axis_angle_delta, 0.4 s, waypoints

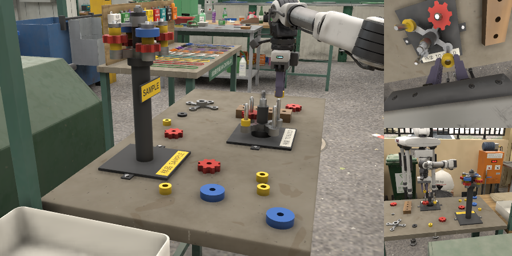R 673 -162 983, -1 0 -100, -30 -95 0, 26. Base. Camera 903 983 1265, 2 -94 -33, -100 -2 0

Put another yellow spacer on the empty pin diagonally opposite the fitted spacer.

position: 0.0 0.0 -1.4; gripper: 1.6
base: 0.0 0.0 0.0
